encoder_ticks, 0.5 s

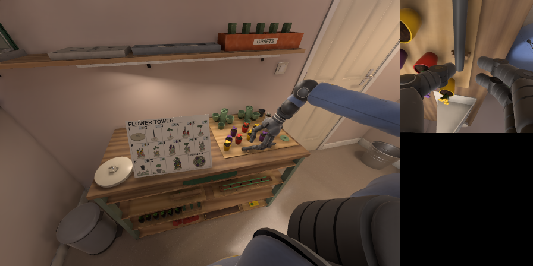R joints 112 97 -111 116 -75 16 -58, 529 -587 85, 17 39 -91, -97 21 -10, 32, tips 0 -28 176, 15 26 178, -15 27 178. Torso joints 602. Base. Head -25 39. Camera 130 -46 649, 70 -32 -63, -42 -91 -1
3328,3153,787,3363,1194,2230,1389,32,0,-28,176,15,26,178,-15,27,178,602,0,0,2048,1764,2493

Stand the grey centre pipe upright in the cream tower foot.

3320,3158,789,3354,1198,2222,1375,32,0,-28,177,15,27,178,-15,27,178,602,0,0,2048,1765,2493
